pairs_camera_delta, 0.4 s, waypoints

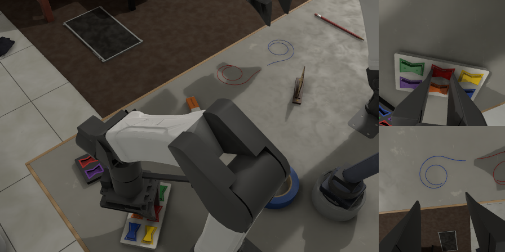R 237 -297 1076, 5 67 74, -72 54 -43, 75. L -71 173 820, -1 62 78, -18 77 -61, 29. Camera 771, 0 -62 -78

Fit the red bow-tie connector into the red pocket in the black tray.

L: position x=-1 y=-6 z=-6 rotation rx=-0.3 ry=+0.4 rz=-0.1 grip=-4
